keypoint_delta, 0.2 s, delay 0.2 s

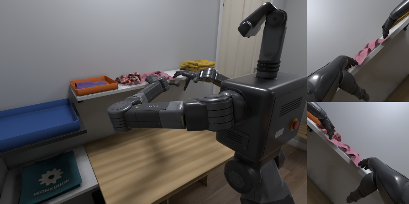R 167 299 1153, -45 74 50, -58 -67 47, 96, tips 15 -10 124, 21 105 124, 4 105 126, -13 105 121, -28 103 103. L -16 296 1041, -24 73 64, 14 68 -72, 96, tips 15 11 124, 21 -99 126, 4 -104 126, -13 -104 122, -28 -100 105. Base. Camera 1493, -2 35 94, 100 5 0

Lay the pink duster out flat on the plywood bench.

R502506498496498504498494501t500500500i501496501m500500500r500500500l500500500 L499503499500496507502500498t500500500i500506501m500500500r500500500l499497498 B500500500
